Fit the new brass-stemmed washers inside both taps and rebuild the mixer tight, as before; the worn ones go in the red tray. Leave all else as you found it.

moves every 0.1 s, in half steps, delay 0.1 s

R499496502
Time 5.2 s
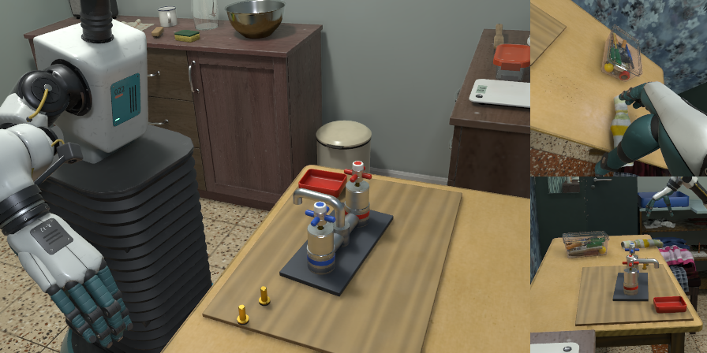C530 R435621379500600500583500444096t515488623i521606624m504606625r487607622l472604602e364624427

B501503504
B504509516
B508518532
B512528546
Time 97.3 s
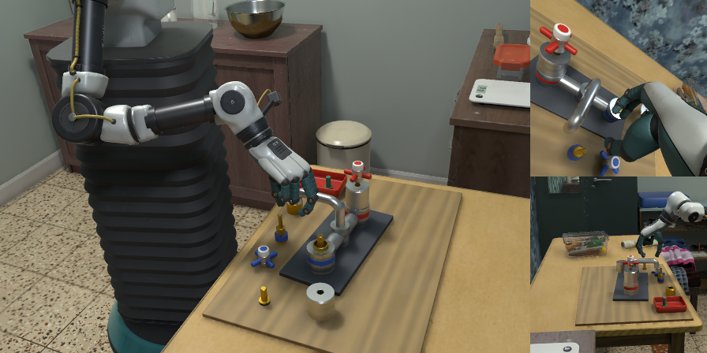C530 R502640465501600499581499442037t515521624i524573625m506573625r490541564l479539559e405601491

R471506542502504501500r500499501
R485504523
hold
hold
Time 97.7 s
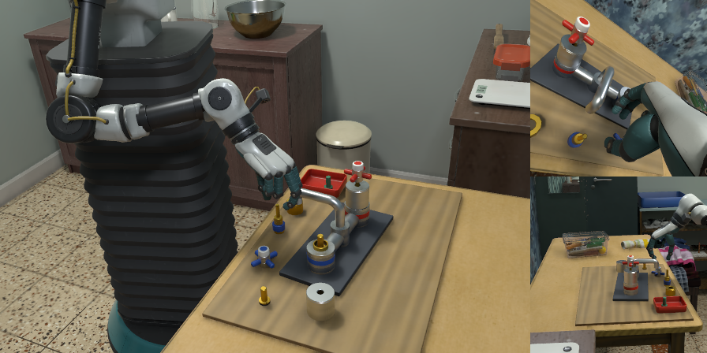C530 R497642472501600500580500440037t515521624i524573625m506573625r490540566l479539559e398604499

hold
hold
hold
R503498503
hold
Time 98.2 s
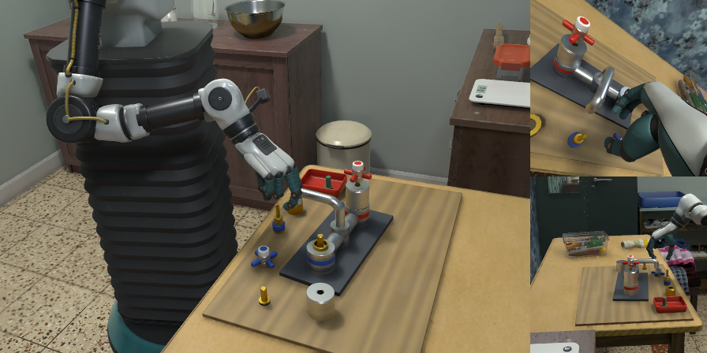C530 R497642472500600500580500440037t515521624i524573625m506573625r490540566l479539559e398604499

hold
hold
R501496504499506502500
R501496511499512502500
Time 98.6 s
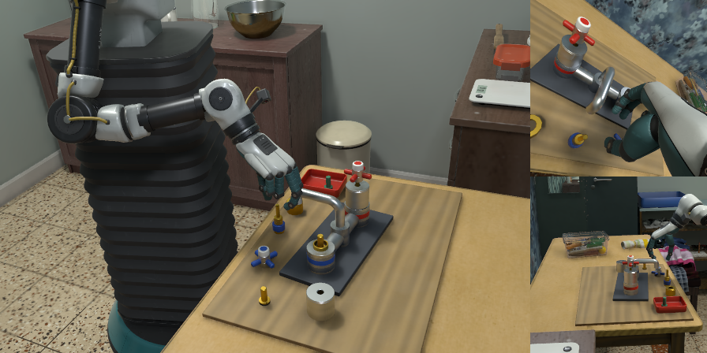C530 R497642472500600500580500440037t515521624i524573625m506573625r490540566l479539559e399604499

R500498515500522500500
R499498516500530500500
R499498516500534500500
R499498518500534500500
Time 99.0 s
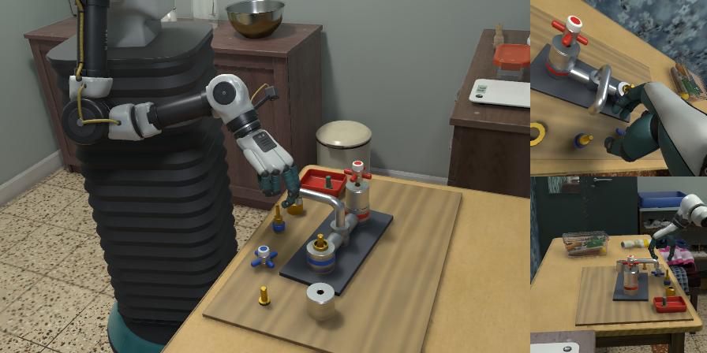C530 R497642475500600500568500427037t515521624i524573625m506573625r490540566l479539559e402608507

R498500522500534500500
R500498523499536502500
R498498520499536502500
R499498518500532500500
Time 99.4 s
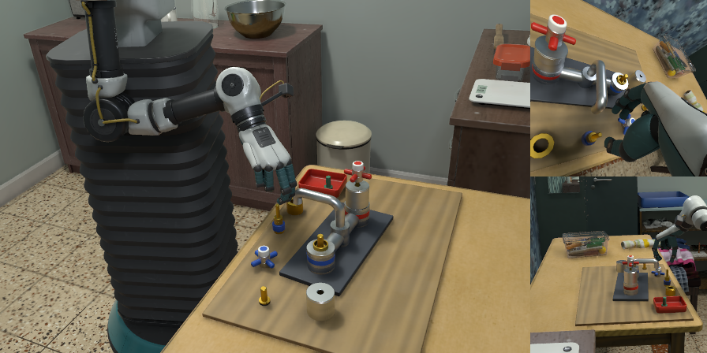C530 R497642479500600500547500412037t515521624i524573625m506573625r490540566l479539559e409612520

R499498516498524499500
R499498512499516502500
R500498508499508502500
R501496504
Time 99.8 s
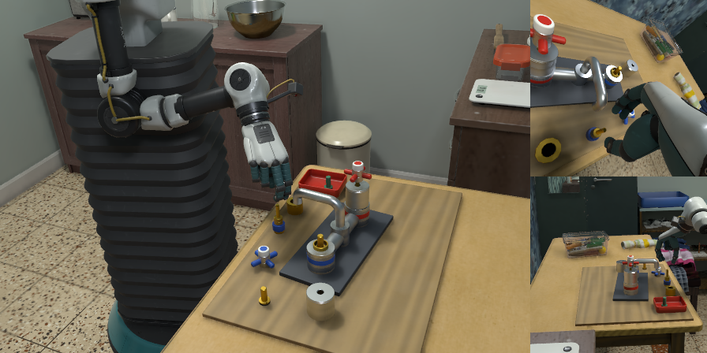C530 R496642481500600500532500405037t515521624i524573625m506573625r490540566l479539559e414613528

hold
hold
hold
R500514500
R500532500
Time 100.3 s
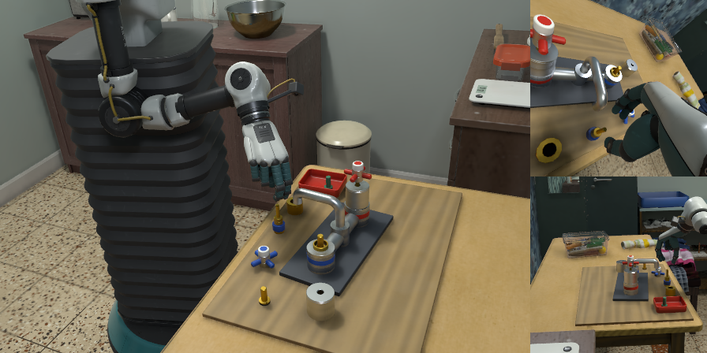C530 R496642482500600500532500405037t515521624i524573625m506573625r490540566l479539559e414613529

R500556500
R501572502
R499572502
R499558502
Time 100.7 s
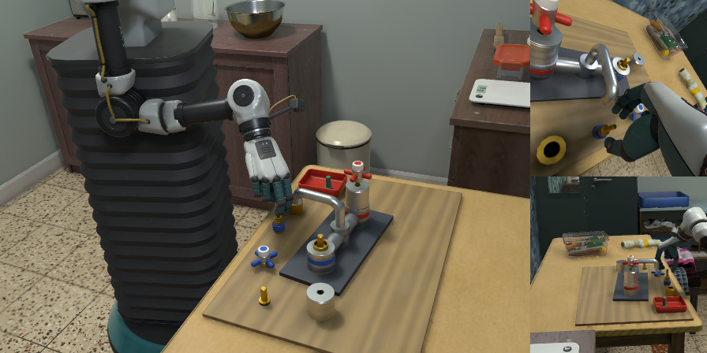C530 R496653481499600500532500405037t515521624i524573625m506573625r490540566l479539559e412613529

R501542502
R501528502
R501512502
hold
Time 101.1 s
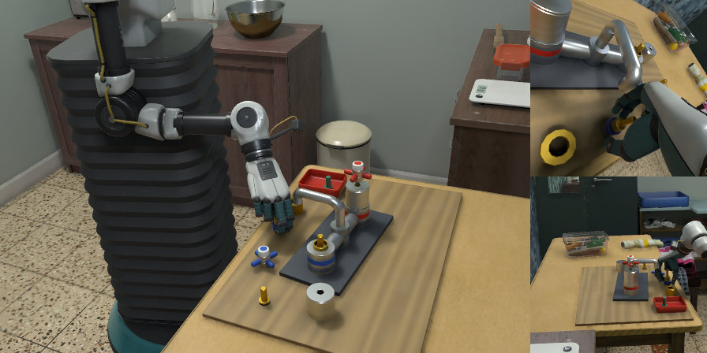C530 R496663482500600500532500405037t515521624i524573625m506573625r490540566l479539559e412613530

hold
hold
Rt500505500i500496500m500495500
hold
Rt500505500i500496500m500495500
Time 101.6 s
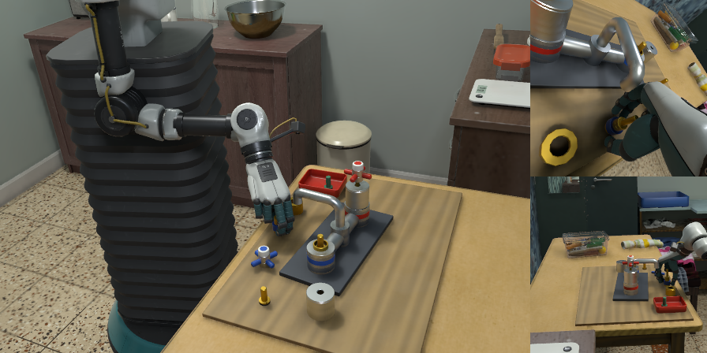C530 R496664482500600500532500405032t515523624i524571625m506570625r490540566l479539559e412613530

Rt500504500i500496500m500495500
Rt500504500i500496500m500495500
Rt500504500i500496500m500495500
Rt500499500i500496500m500501500
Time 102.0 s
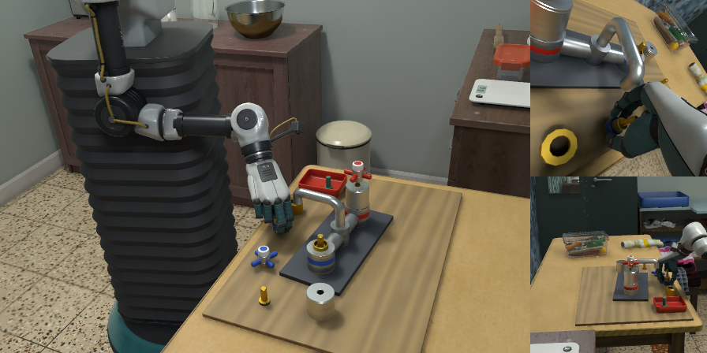C530 R496664482500600500532500405023t515528624i524566625m506565625r490540566l479539559e412613530

R500498500i500496500m500501500
Ri500495500
Rt501506499i499500500m500497499
Rt501510498i499500499m500495499r500501498l500500498
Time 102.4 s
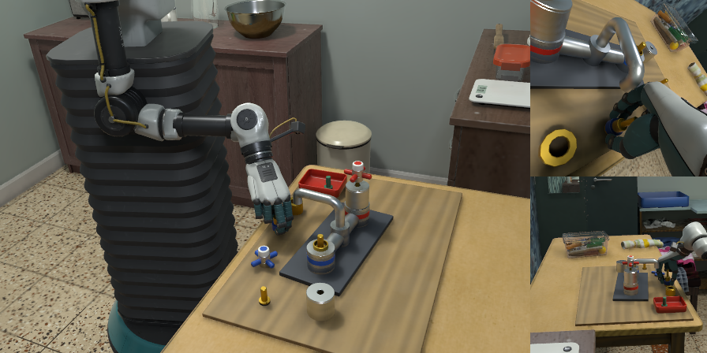C530 R496664481500600500532500405023t515526625i524562626m506565625r490540566l479539559e412613530

Rt501508498m500497499r500500497
R501492502t500506499i500498499m500497499l501500497
R501480502t500506499i500497500m500496499r500500497
R501462502500498500500t500508498i500496499m500495498r500500497l501501498
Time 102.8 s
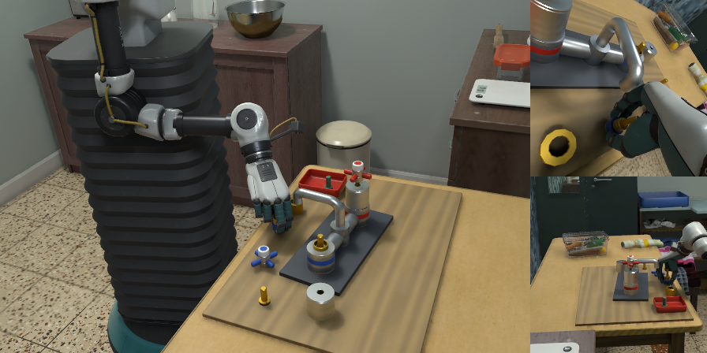C530 R496663482500600500532500405021t515529624i523564625m506565626r490540563l479539557e412613530

R499444502500494500500r500500497l500500498
R500426500500486500500t500509498m500494498r500500497l500500498
R502410501500474500500t500510498i499496499l500500498
R502398501500468500500t500511497m499493498r499501498l500501498
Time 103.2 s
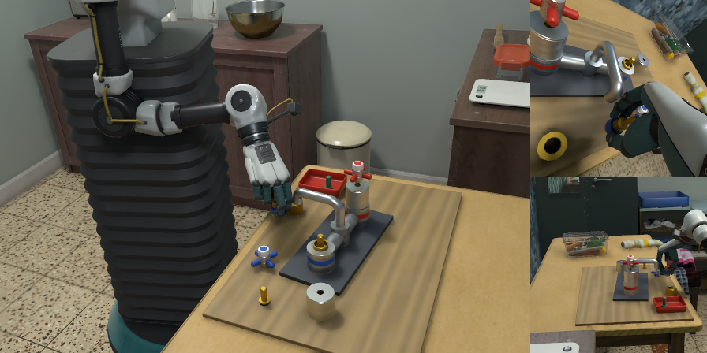C530 R496651481500600500539500408020t515529624i524563625m507564625r491540559l479540554e411613528

R502394501500464500500t500512497i499495499l500501498
R511412482500464500500r500501498
R529444450500464500500t500511497m500493497l500501499
R545482425500464500500
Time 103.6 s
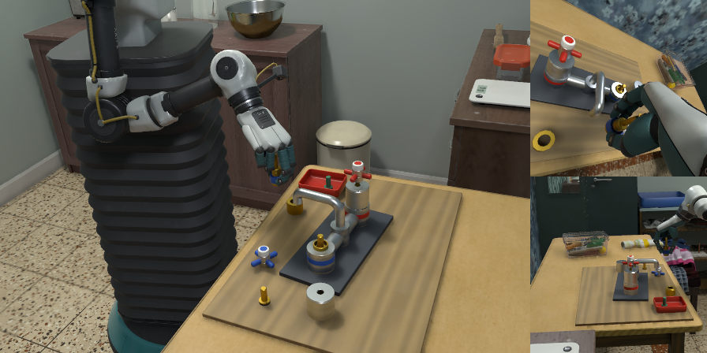C530 R498632479500600500561500421019t515529624i523563625m506564626r490541557l479541552e409612518

R549512416500464500500r499501499l500501499
R549528416500462500500
R548534422500464500500
R543532431501464498500
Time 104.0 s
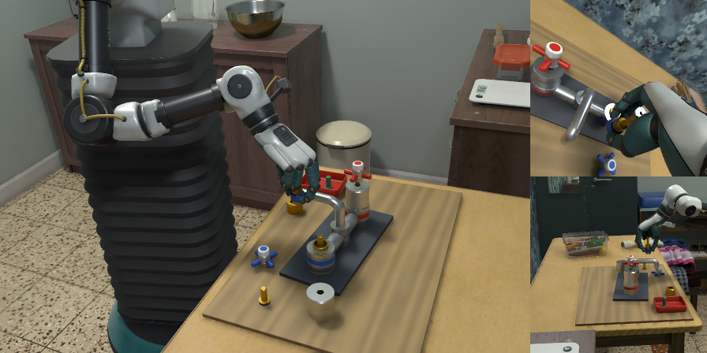C530 R508635461499600500580500440019t515529624i523563625m506564625r490542556l478542551e410602492

R535528444501464498500
R525518457501470498500
R519512470499478498500
R511506482499488498500
